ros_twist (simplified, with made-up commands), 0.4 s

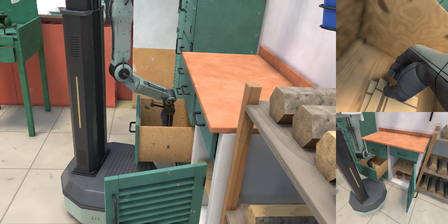R 269 230 417, 3 -19 -98, -10 98 -20, 28, tips 19 33 149, 27 79 150, 5 80 150, -16 80 145. Camera 491 -1438 1364, -11 89 -44, 99 15 6

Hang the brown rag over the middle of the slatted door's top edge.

twist: {linear: {x: 0.011, y: 0.002, z: -0.025}, angular: {x: 0.00, y: 0.00, z: 0.00}}
gripper: {position: 0.027}
thumb: {thumb_x: 0.000, thumb_y: 0.000, thumb_z: 0.000}
index: {index_x: 0.000, index_y: 0.000, index_z: 0.000}
middle: {middle_x: 0.000, middle_y: 0.000, middle_z: 0.000}
ring: {ring_x: 0.000, ring_y: 0.000, ring_z: 0.000}
